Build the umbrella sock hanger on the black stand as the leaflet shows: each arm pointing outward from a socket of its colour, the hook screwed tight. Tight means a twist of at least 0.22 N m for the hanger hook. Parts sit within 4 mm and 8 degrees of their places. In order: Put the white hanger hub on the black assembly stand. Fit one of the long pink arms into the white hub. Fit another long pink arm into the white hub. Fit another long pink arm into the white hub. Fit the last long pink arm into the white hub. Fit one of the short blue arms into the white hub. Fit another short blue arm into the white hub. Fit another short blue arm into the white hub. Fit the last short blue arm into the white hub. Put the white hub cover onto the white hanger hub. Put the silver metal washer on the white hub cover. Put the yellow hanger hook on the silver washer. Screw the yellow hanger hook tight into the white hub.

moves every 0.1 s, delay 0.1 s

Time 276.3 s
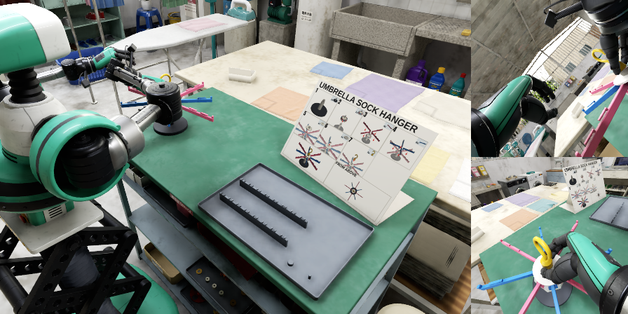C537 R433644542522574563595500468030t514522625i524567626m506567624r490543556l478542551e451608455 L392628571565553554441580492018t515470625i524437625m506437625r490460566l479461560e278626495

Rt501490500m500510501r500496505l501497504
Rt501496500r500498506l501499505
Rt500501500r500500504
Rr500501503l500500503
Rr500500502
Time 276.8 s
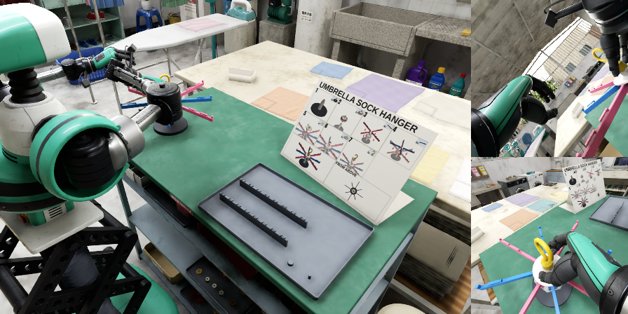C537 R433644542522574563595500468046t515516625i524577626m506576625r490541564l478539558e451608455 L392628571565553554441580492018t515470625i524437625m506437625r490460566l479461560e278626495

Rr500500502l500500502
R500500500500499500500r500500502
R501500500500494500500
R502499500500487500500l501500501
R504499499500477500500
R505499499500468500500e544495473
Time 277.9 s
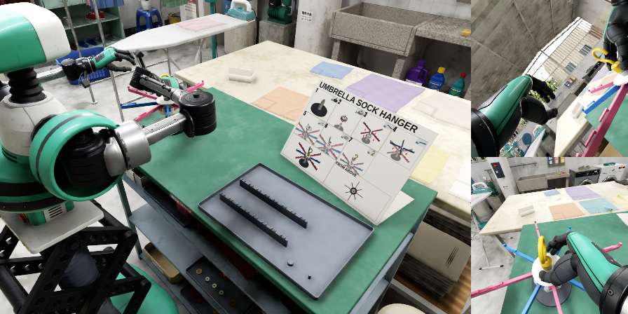C537 R433644542465575557586500552045t515517625i524577626m506576625r490541566l479540560e480606434 L392628571565553554441580492018t515470625i524437625m506437625r490460566l479461560e278626495

R504499503501458500500e518497475
R503499503501463501500
R502498503501468501500
R502498504501471501500
R502498505501472500500
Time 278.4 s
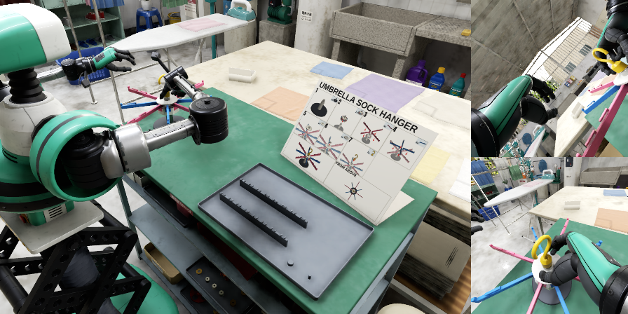C537 R434644542439575526539500592045t515517625i524577626m506576625r490541566l479540560e484606428 L392628571565553554441581492018t515470625i524437625m506437625r490460566l479461560e278626495

R501499505501471500500
R501499504500470500500
R500500504500467500500
R499499504501468501500
R497500502501474501500
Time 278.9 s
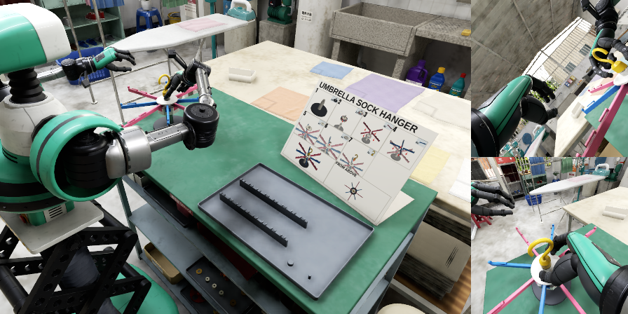C537 R434644543434574491487501599045t515517625i524577626m506576625r490541566l479540560e473616440 L392628571565553554441580492018t515470625i524437625m506437625r490460566l479461560e278626495

R498500501501483500500
hold
hold
hold
hold
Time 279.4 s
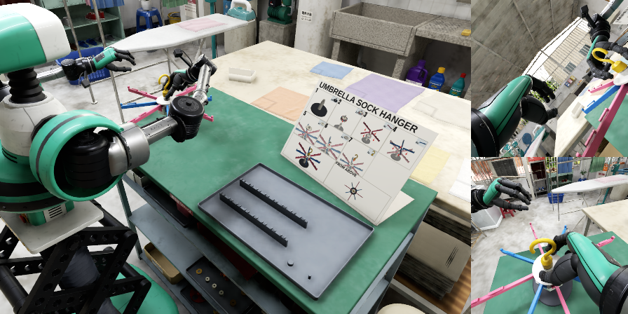C537 R433644543435574481472500596045t515517625i524577626m506576625r490541566l479540560e466615446 L392628571565553554441580492018t515470625i524437625m506437625r490460566l479461560e278626495

hold
Rt500503500i500497500m500498500
Rt500506500i500494500m500495500
Ri500494500m500495500
Rt500506500i500494500m500495500
Rt500505500i500494500m500495500
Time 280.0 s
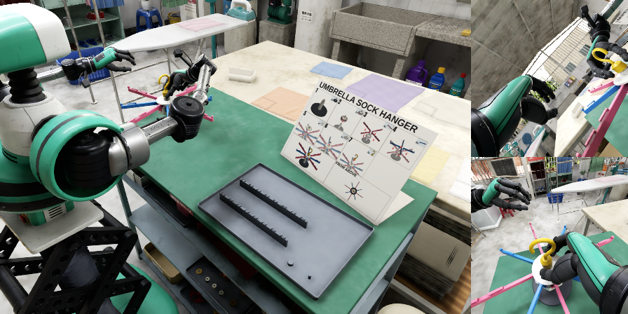C537 R433644543436574481472500596034t515522625i524571626m506571625r490541566l479540560e466615446 L392628571565553554441580492018t515470625i524437625m506437625r490460566l479461560e278626495

Rt500505500i500493500m500495500
Rt500505500i500493500m500495500
Rt500503500i500493500m500495500
Rt500501500i500498500m500495500
Rt500500499i499499499m500495500
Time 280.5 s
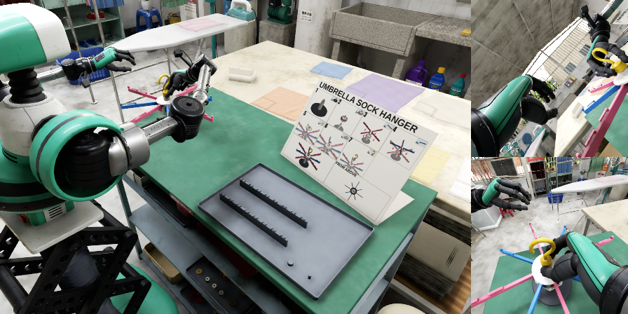C537 R433644543436574481472500596024t515525625i524564626m506564626r490541566l479540560e466615446 L392628571565553554441580492018t515470625i524437625m506437625r490460566l479461560e278626495

Rt500506498i499494498m500499499
R500500499500503500500t501515496i499490497m500496497r500500498l500500498
R501500498500507500500t502520495i499489497m500494497r500500497
R501499497500514500500l500500497
R501499497500521500500r500500497
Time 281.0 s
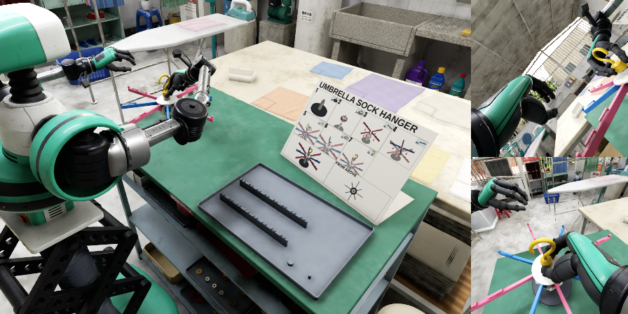C537 R434644543434574488482500598021t514527624i525563626m507564625r490541563l479540557e471616442 L392628571565553554441580492018t515470625i524437625m506437625r490460566l479461560e278626495

R501499497500526500500t502517496m499493497r500500497l501500498
R501500496500529500500l501501498e527484470
R500500496500530500500t503518495i497488497m499492497r500500497l501501498
R500500496500529501500t503521494i497487496l500500498e515473482
R499501496500528501500t503523492i497486495m500491496r500501497l500500498e509484489
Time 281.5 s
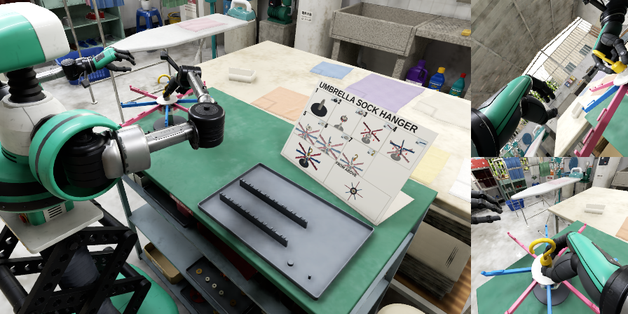C537 R434644543437574523535500594021t515527625i524563626m506563625r490541559l479540554e484608429 L392628571565553554441580492018t515470625i524437625m506437625r490460566l479461560e278626495

R499501496499529501500t503524492l500500498e504492495
R499501497499530500500r500501498l500501498
R499500498500531500500t503523493r499501498
R499500498500531500500
R498500499500531500500
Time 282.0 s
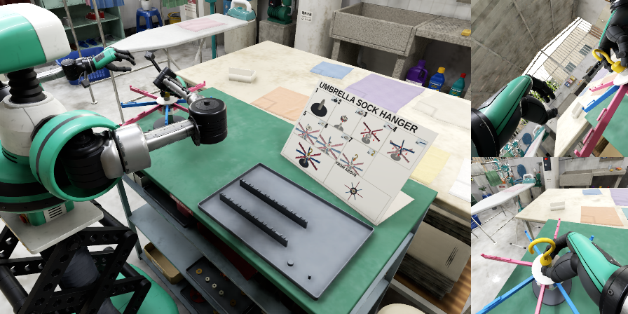C537 R433644542454574549573500568020t515528625i524563626m507563625r490542557l479541552e483607429 L392628571565553554441581492018t515470625i524437625m506437625r490460566l479461560e278626495

R498500499499531500500e483499522
R498500499499530500500
R498500500499530500500
R498501500500531500500e471500530
R498501500500531500500
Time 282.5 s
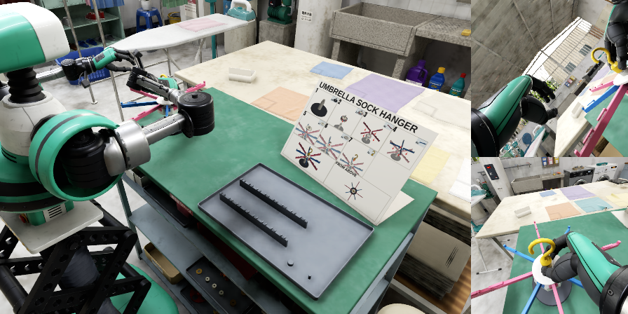C537 R433644542484574566597500523021t514527625i524563626m507562624r490542556l478541552e473607441 L392628571565553554441580492018t515470625i524437625m506437625r490460566l479461560e278626495

R498501501499531500500
R498500501499530500500
R498501501499528500500e461501524
R499501501499523500500
R500501501499517500500
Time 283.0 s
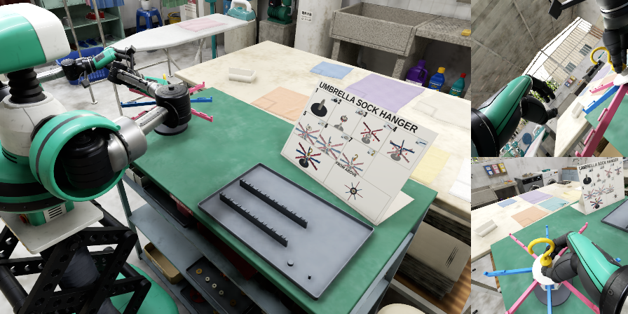C537 R433644542516574566597500476021t514527625i524562626m507562624r490542556l478541552e455608453 L392627571565553554441581492018t515470625i524437625m506437625r490460566l479461560e278626495

R501501501499510500500
hold
hold
Rt504522493i498488496m499493498r500501499l500501499
Rt502510498i499494499m500497499r500501500
Rt500499500i500501500m501500500r500499500l500500501
